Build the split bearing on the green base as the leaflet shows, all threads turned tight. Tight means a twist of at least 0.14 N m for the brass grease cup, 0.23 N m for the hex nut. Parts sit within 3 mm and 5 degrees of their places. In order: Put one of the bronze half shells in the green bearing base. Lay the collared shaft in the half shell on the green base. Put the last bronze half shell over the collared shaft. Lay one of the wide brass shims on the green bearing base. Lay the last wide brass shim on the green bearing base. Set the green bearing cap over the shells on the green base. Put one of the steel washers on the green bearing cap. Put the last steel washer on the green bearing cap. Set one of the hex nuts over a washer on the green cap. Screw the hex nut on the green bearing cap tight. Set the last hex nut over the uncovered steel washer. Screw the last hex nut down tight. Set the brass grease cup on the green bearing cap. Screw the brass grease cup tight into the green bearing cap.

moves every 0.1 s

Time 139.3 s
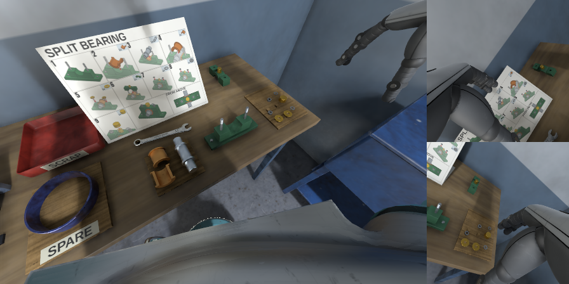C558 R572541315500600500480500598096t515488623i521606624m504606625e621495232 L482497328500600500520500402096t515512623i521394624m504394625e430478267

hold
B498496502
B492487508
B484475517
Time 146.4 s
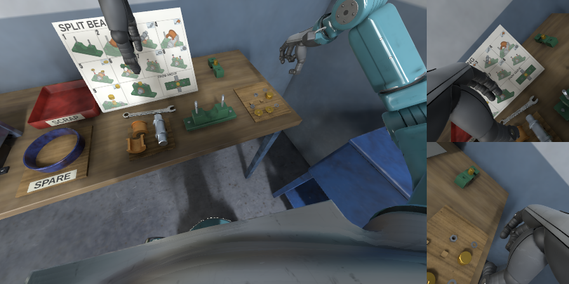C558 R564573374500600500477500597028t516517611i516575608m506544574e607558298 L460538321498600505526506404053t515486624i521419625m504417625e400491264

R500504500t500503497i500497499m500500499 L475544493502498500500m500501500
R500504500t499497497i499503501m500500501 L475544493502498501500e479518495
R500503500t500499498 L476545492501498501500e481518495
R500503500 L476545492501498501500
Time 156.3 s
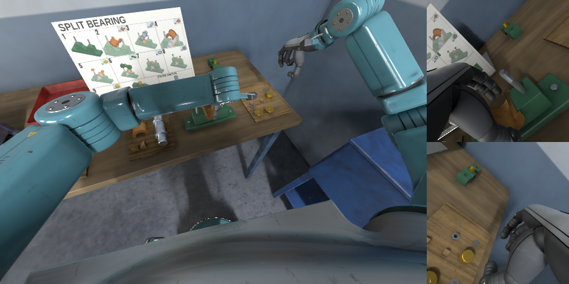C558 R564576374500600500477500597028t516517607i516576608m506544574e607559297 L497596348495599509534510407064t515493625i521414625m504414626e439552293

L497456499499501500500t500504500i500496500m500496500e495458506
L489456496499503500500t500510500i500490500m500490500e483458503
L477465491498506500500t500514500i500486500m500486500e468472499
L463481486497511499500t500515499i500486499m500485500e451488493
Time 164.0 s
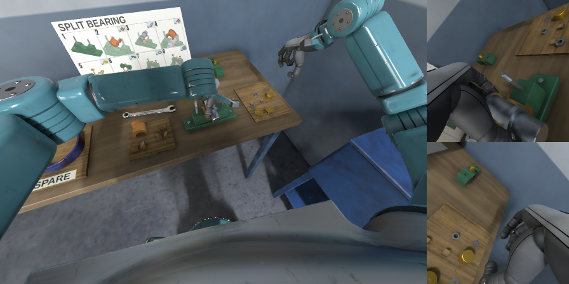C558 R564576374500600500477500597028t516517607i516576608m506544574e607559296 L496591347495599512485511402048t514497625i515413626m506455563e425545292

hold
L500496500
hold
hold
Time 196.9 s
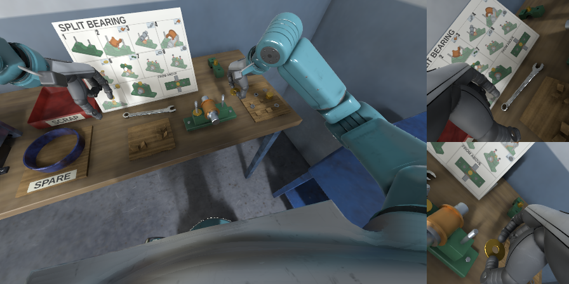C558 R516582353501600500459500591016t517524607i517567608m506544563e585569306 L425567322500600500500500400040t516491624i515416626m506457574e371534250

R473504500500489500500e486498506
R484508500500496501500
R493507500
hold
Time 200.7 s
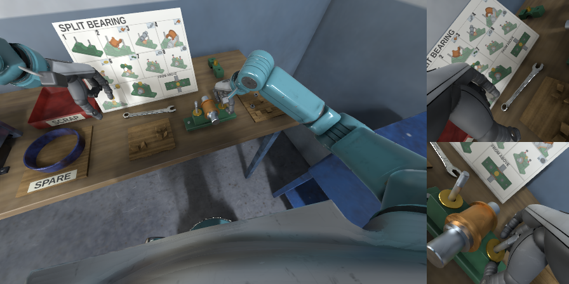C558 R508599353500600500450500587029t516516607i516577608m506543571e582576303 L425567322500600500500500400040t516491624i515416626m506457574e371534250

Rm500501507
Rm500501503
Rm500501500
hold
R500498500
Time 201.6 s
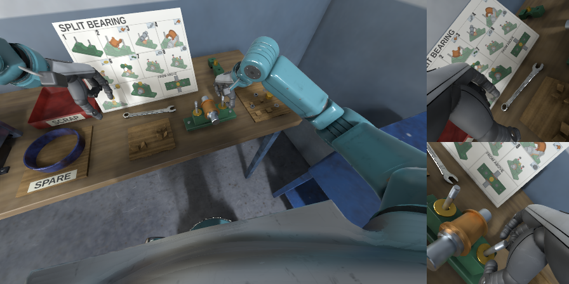C558 R508592353500600500450500587026t516519607i516575608m506544575e582572305 L425567322500600500500500400040t516491624i515416626m506457574e371534250

R526470511500489499500
R539485516499480500500
R548494519499477500500
R550496520500478500500
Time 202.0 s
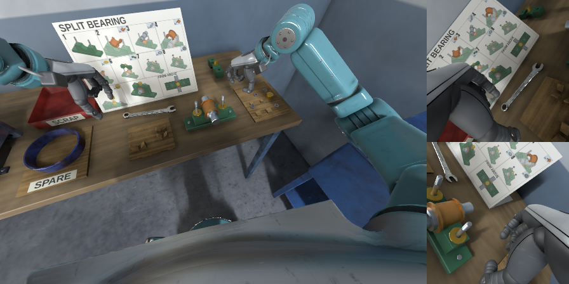C558 R523581359501600500431501572026t516519607i516575608m506544575e592566304 L425567322500600500500500400040t516491624i515416626m506457574e371534250

R550496521500478500500
R551497521500478499500
R551497521500478499500
R550497520500478499500
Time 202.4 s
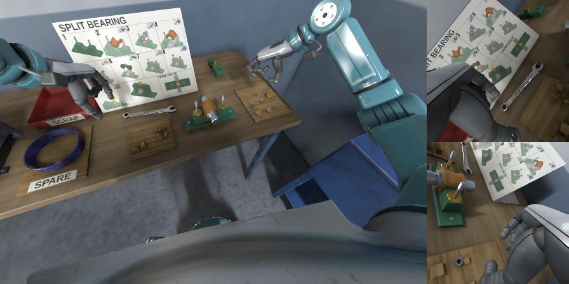C558 R545580368501600500412501547026t516519607i516575608m506544575e598560303 L425567322500600500500500400040t516491624i515416626m506457574e371534250

R548497520500478499500
R544497519500480499500
R534498514500485499500
R523499509500490499500
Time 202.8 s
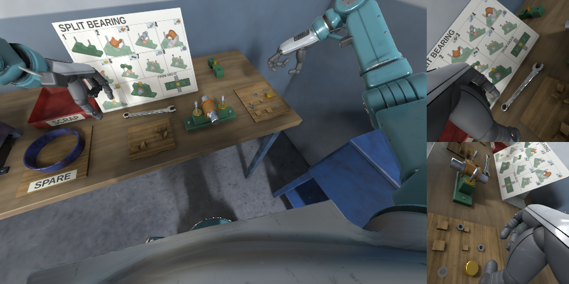C558 R563578376501600500402501521026t516519607i516575608m506544575e595552308 L425567322500600500500500400040t516491624i515416626m506457574e371534250

R511500504500495499500
R504500502
hold
R500500500500500499500
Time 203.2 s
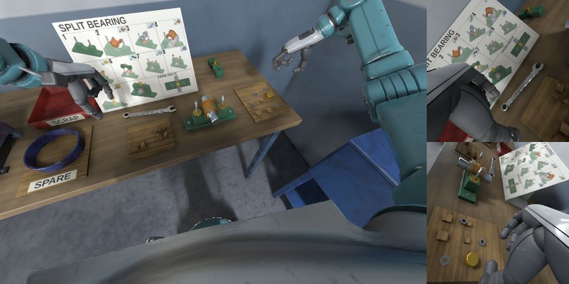C558 R566578377501600500401501516026t516519607i516575608m506544575e593549310 L425567322500600500500500400040t516491624i515416626m506457574e371534250

hold
Rt501498503i500503506m500500504
Rt502491512i500513514m499504521
Rt501481516i503528514m498526542
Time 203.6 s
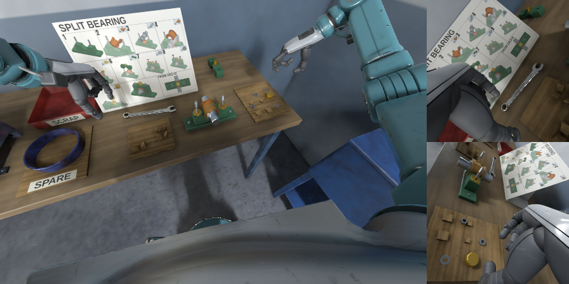C558 R566578377502600499401502516032t517516612i516581616m506543582e593549310 L425567322500600500500500400040t516491624i515416626m506457574e371534250

Rt498477512i503530506m498551543
Rt498480504i505513502m499551526
Rt500489500i503499502m500533508
Rt499495500m500515500
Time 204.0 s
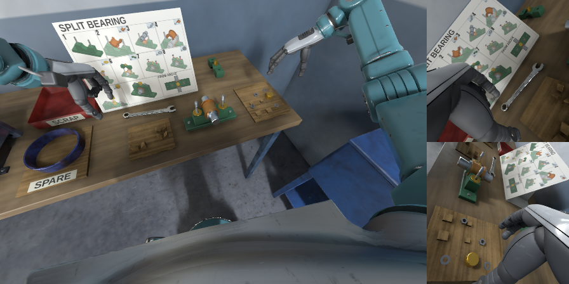C558 R566578377502600499401502516094t516492624i520607623m504594626e593549310 L425567322500600500500500400040t516491624i515416626m506457574e371534250

Ri501499501m500509500
Rt499498500i500502500
Rm500503500
B503496507
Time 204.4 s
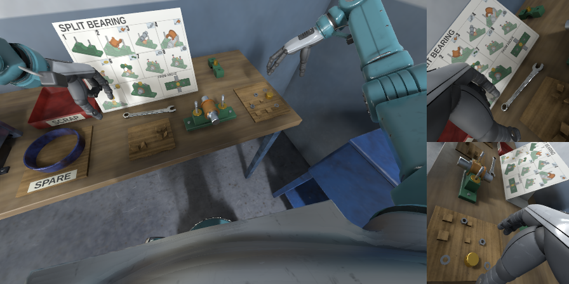C558 R566578377502600499401502516096t515487623i521605624m504606626e593549310 L425567322500600500500500400040t516491624i515416626m506457574e371534250

B509489519
B516480534
B523472547
B529466558
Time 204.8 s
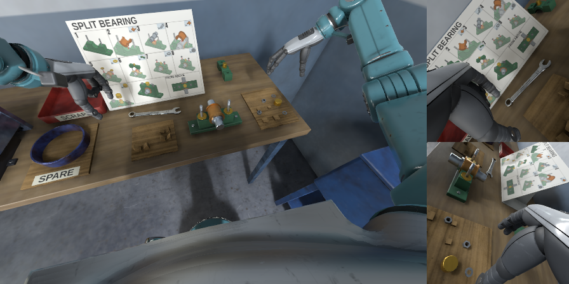C558 R566578377502600500401502516096t515487623i521606624m504606626e593549310 L425567322500600500500500400040t516491624i515416626m506457574e371534250

B533463565
B535461569
B535460570
B533461568
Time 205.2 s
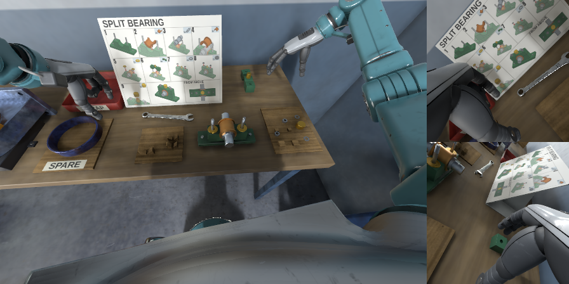C558 R566578377502600499401502516096t515487623i521606624m504606626e593549310 L425567322500600500500500400040t516491624i515416626m506457574e371534250

B531464563
B527469555
B521475544
B514483531
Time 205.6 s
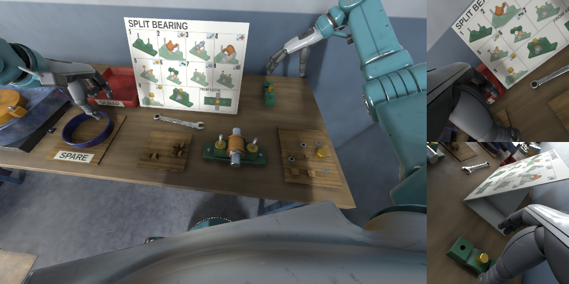C558 R566578377502600499401502516096t515487623i521606624m504606626e592549309 L425567322500600500500500400040t516491624i515416626m506457574e371534249

B508491516
hold
hold
hold
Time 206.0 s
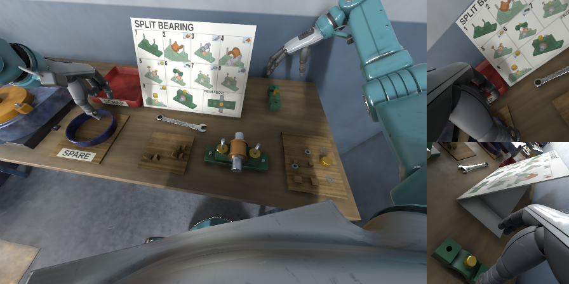C558 R566578377502600499401502516096t515487623i521606624m504606626e593549310 L425567322500600500500500400040t516491624i515416626m506457574e371534250

hold
hold
R500503500t500506502i500493502m500497500
R500505500t500511502i500487502m500492500
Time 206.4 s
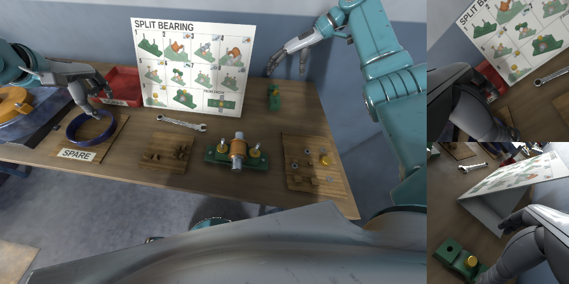C558 R566579377502600499401502516096t515489623i521604624m504606625e593549309 L425567322500600500500500400040t516491624i515416626m506457574e371534250

R500508500t500515501i500485501m500489500
R499510500i500489500m500489500
R499513500i500491499m500488500
R500514501i500491500m500488500
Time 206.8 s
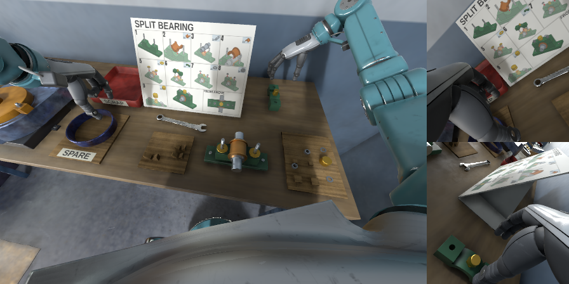C558 R566582377502600499401502516072t516504627i521588626m504593625e593552309 L425567322500600500500500400040t516491624i515416626m506457574e371534250

R500515501500499500500t500502498i500496500m500489500
R499515500t500507500i500496500m500495500
R499514500t500505500m500497500
R500513500t500504500
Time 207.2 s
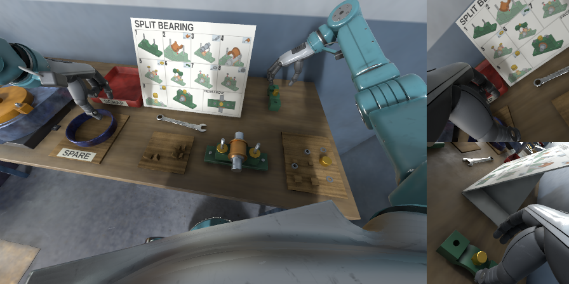C558 R566589377502600500401502515057t516509625i521581625m504582626e592554308 L425567322500600500500500400040t516491624i515416626m506457574e371534250

R500513500t500504500
R500512500i500497500m500498500
R500511500t499501500i501500500m500499500
R500511500t499501500i500501500
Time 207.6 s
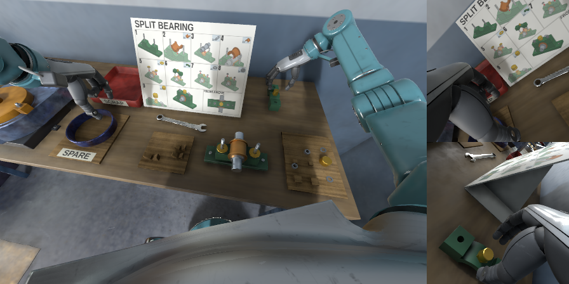C558 R566594377502600499401502515052t515513625i521579625m504580626e592556308 L425567322500600500500500400040t516491624i515416626m506457574e371534250

R500510500
R500508500
R500506500
R500505500
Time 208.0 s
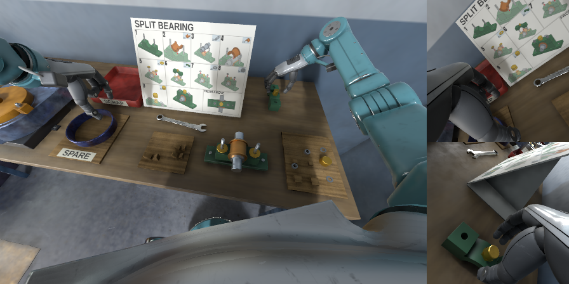C558 R566598377502600500401502515052t515513625i521580625m504580626e592558308 L425567322500600500500500400040t516491624i515416626m506457574e371534250

hold
hold
hold
R500505500
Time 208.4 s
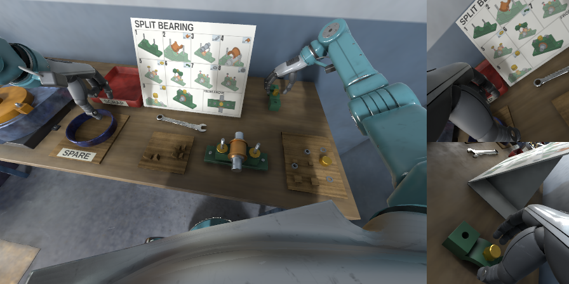C558 R566599377502600500401502515052t515513625i521580625m504580626e592558308 L425567322500600500500500400040t516491624i515416626m506457574e371534250

R501510500
R501512500
R500509500
R499505500
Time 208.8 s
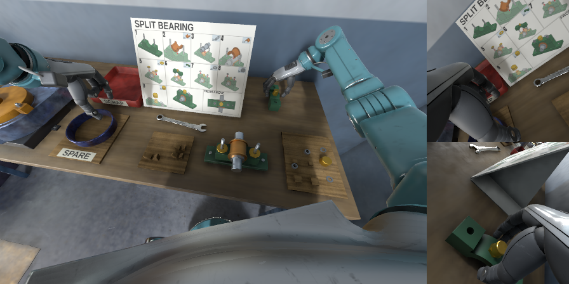C558 R566603377502600499401502515052t515513625i521580625m504580626e591560307 L425567322500600500500500400040t516491624i515416626m506457574e371534250

hold
hold
Rt500503500i500497500m500497500
Rt500508500i500492500m500491500
Rt500512500i500488500m500488500
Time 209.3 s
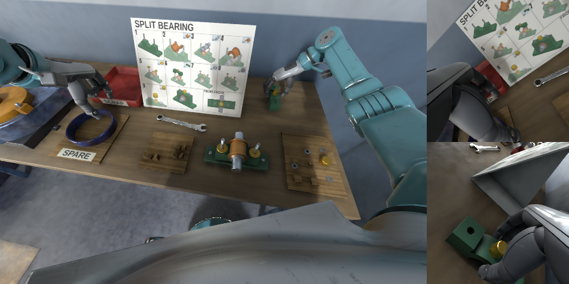C558 R566603377502600500401502515042t515518625i521575625m504575626e591560307 L425567322500600500500500400040t516491624i515416626m506457574e371534250

Rt500503500i500498500m500499500
Rt501510498i500494499m500497498
Rt502521494i500487497m500494497
R501500500t503529490i500481494m500489496
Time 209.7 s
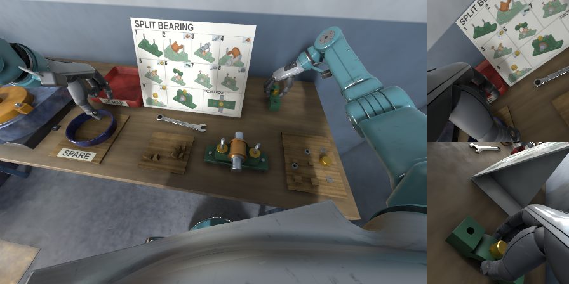C558 R566603377502600499401502515034t515524624i521573625m504573625e591560307 L425567322500600500500500400040t516491624i515416626m506457574e371534250

Rt503527491
Rt503529490i499478493m501486496
Ri499478494
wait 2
R501495500t502528491m500487497
R500489499t502527492i499480495m500488497
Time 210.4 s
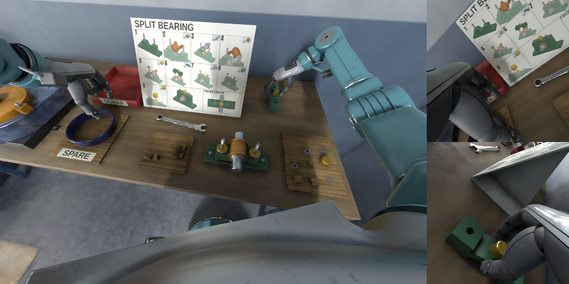C558 R566603377502600499401502515034t515523624i522572625m505573625e591560307 L425567322500600500500500400040t516491624i515416626m506457574e371534250

R499478499t502526492i499481495
R495468497501501501500t502525492i499483495m500490496
R489465490501509501500t502523493i499485496m500491497
R482470481500518500500t502521494i499486496
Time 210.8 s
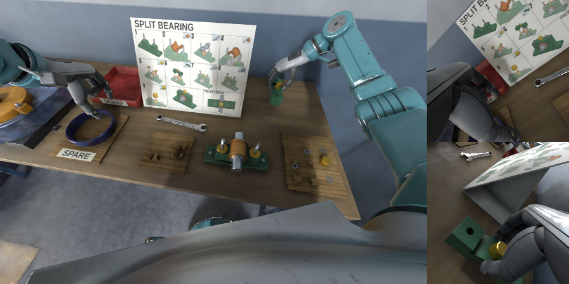C558 R563592374502600500403502524034t515522624i521572625m504572626e595559305 L425567322500600500500500400040t516491624i515416626m506457574e371534250

R476475473500524500500e531510474
R471476469500527500500e528506475
R468476467500528501500e522502480
R467475467500528501500
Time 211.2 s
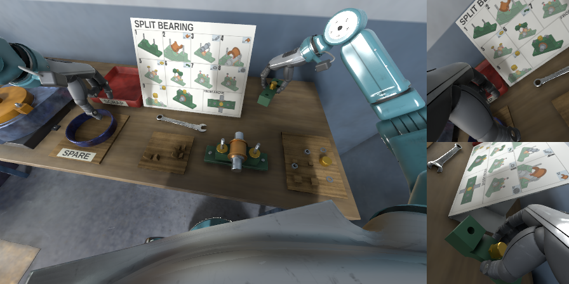C558 R551583361502600499420502560034t516522624i521572625m504572626e607562295 L425567322500600500500500400040t516491624i515416626m506457574e371534250

R467476467500528501500t501523493i500485496
R468476468500528501500
R470477469499527501500
R473479472500524501500t501524493i499484496
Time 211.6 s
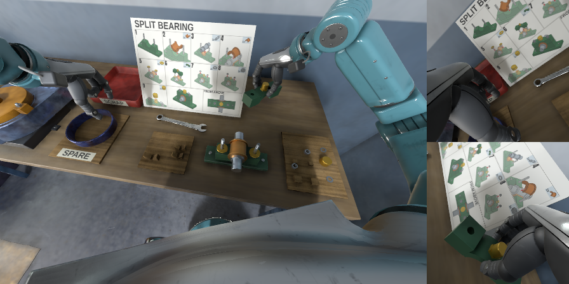C558 R538575348501600498449502586034t515522624i521572625m504572626e606562296 L425567322500600500500500400040t516491624i515416626m506457574e371534250

R479483479500519501500
R486488486500513501500
R494493493
R498496498500502500500
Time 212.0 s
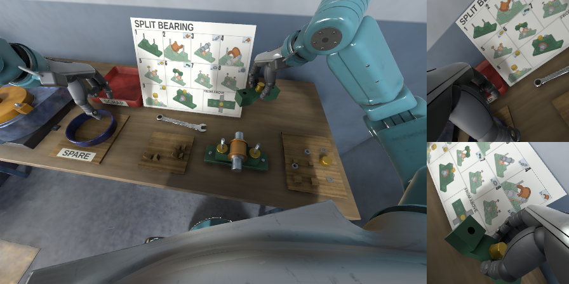C558 R533571343501600499464501593034t515522624i521572625m504572626e601561300 L425567322500600500500500400040t516491624i515416626m506457574e371534250

hold
hold
hold
hold
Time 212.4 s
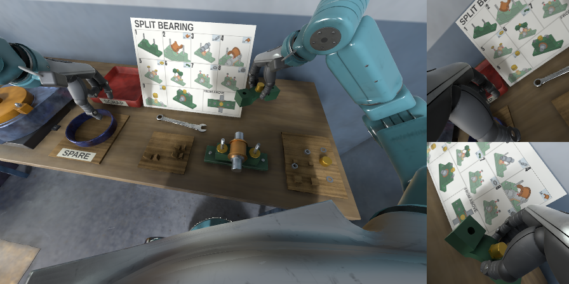C558 R533571343501600499464501593034t515522624i521572625m504572626e601561301 L425567322500600500500500400040t516491624i515416626m506457574e371534250

R500497499
hold
hold
R500497499
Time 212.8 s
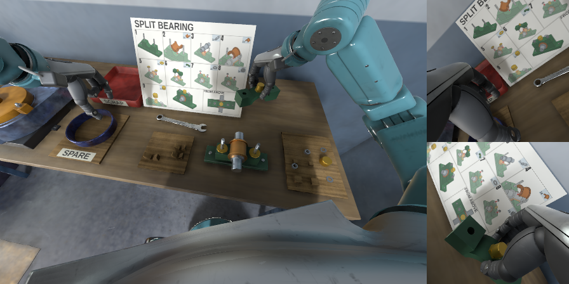C558 R533571343501600499464501593034t515522624i521572625m504572626e601561301 L425567322500600500500500400040t516491624i515416626m506457574e371534250

hold
hold
B498502496
B493508485
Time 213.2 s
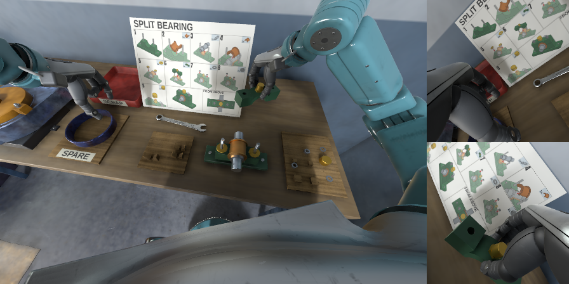C558 R533572342501600499464502593034t515522624i521572625m504572626e600561301 L425567322500600500500500400040t516491624i515416626m506457574e371534249

B487515469
B482522454
B477528443
B474532436
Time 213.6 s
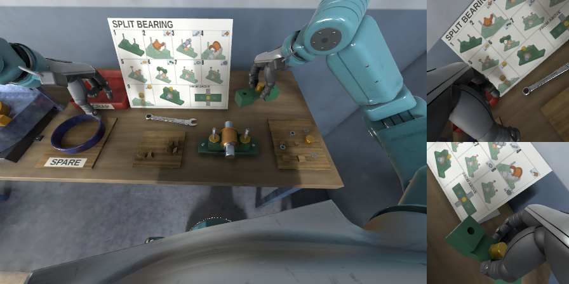C558 R533571342500600499464501593034t515522624i521572625m504572626e600561305 L425567322500600500500500400040t516491624i515416626m506457574e371534248

B473534432
B473534432
R499497500 B475531437
B478526446
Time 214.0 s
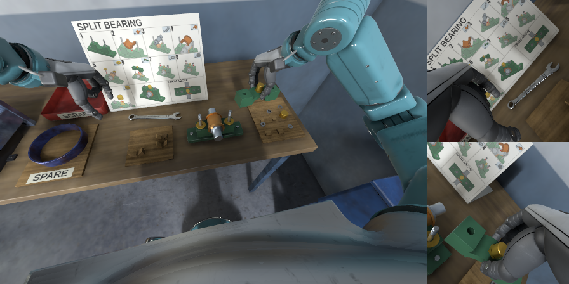C558 R533571343500600499464501593034t515522624i521572625m504572626e600561304 L425567322500600500500500400040t516491624i515416626m506457574e372534249

B483520458
B489513473
B496506489
hold
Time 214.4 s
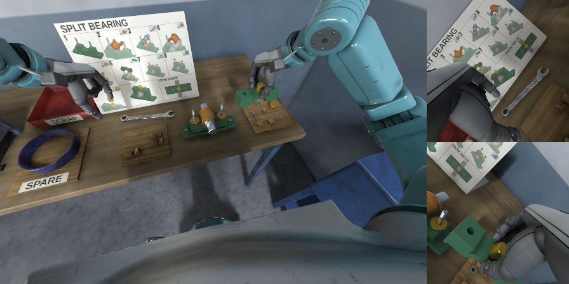C558 R533571343500600499464501593034t515522624i521572625m504572626e601561301 L425567322500600500500500400040t516491624i515416626m506457574e371534250

hold
hold
hold
hold
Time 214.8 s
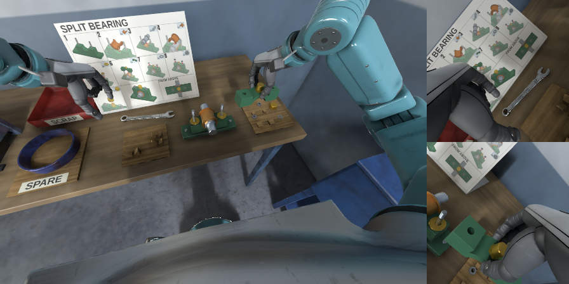C558 R533571343501600499464501593034t515522624i521572625m504572626e601561301 L425567322500600500500500400040t516491624i515416626m506457574e371534250

hold
R490497498
R478497496500501499500
R464498494500502499500e474492520
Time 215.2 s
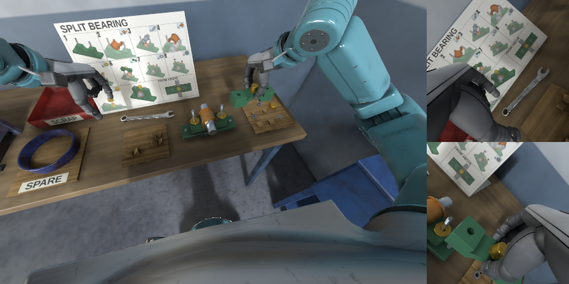C558 R527571342501600498465502594034t515522624i521572625m504572626e597562303 L425567322500600500500500400040t516491624i515416626m506457574e371534250

R454498493501503499500e471481524
R450497493501504499500e467475525
R449497492501504499500e462474523
R452498492501503499500e461476519
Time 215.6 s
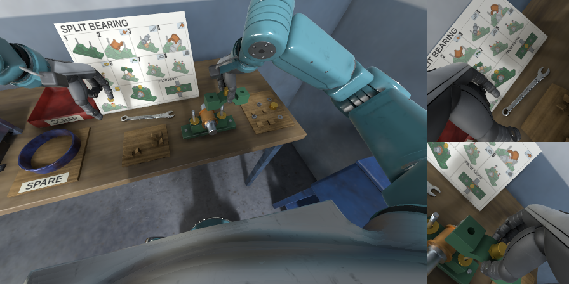C558 R506572338503600500470501595034t515522624i521572625m504572626e582553313 L425567322500600500500500400040t516491624i515416626m506457574e371534250

R457499493500503500500e465475515
R468501495500502500500e475478510
R480502497e485488505
R491500498e493497502
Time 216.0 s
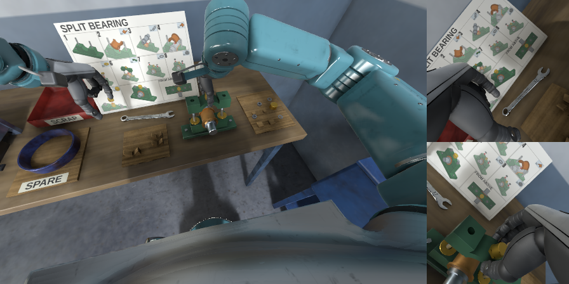C558 R494574337504600499472502596034t515522624i521572625m504572626e570545318 L425567322500600500500500400040t516491624i515416626m506457574e371534250

Re499500500
hold
hold
hold
hold
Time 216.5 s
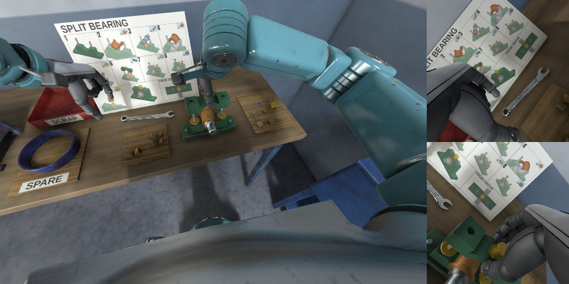C558 R494574337503600499472501596034t515522624i521572625m504572626e570545318 L425568322500600500500500400040t516491624i515416626m506457574e371534250

R500497500
R500496501
hold
hold
hold
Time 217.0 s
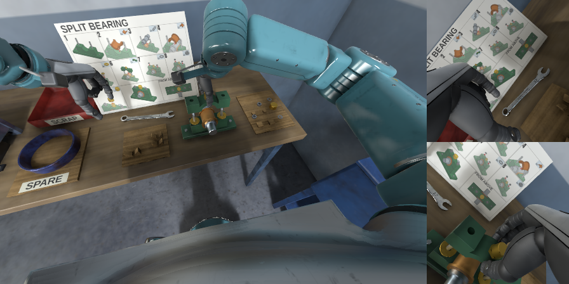C558 R494574337503600499472501596034t515522624i521572625m504572626e570545318 L425567322500600500500500400040t516491624i515416626m506457574e371534250

R500497499501500499500
R500498498502501498500
R500499498503501498500
R499501499
